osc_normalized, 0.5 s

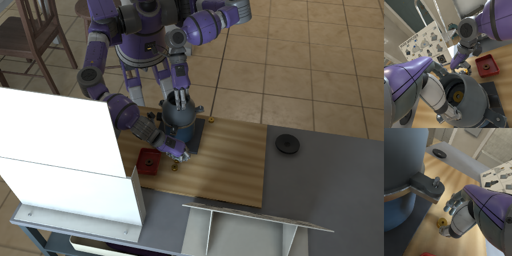R 635 -87 51, -12 8 -99, 56 83 0, 35, tips 15 22 125, 24 72 125, 6 72 125, -10 40 66. L 502 -26 225, 1 1 -100, -98 18 -1, 85, tips 15 3 124, 24 -97 125, 6 -98 125, -10 -43 56. Base. Camera 1389 -337 1148, -60 25 -76, 38 93 1

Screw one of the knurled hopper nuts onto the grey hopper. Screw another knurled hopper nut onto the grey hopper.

[0.000, 0.000, 0.000, 0.000, 0.000, 0.000, 0.27, 0.000, 0.000, 0.000, 0.000, 0.000, 0.000, 0.000, 0.000, 0.000, 0.000, 0.000, 0.000, 0.000, 0.000, 0.165, 0.000, 0.000, 0.000, -0.91, -0.002, 0.040, -0.002, 0.001, -0.012, 0.000, 0.000, -0.017, 0.006, 0.000, 0.007, 0.019, 0.000, 0.000, 0.000]
